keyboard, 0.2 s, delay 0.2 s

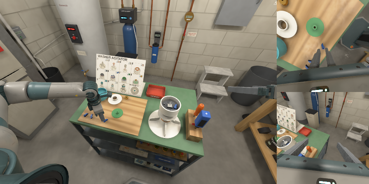R 486 359 371, -18 63 75, 98 11 14, 128. L -239 646 395, 0 100 0, 46 0 -89, 22. Base. Camera 705, 0 71 70, 100 0 0

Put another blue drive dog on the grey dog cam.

L> a1 f9 s1 e1
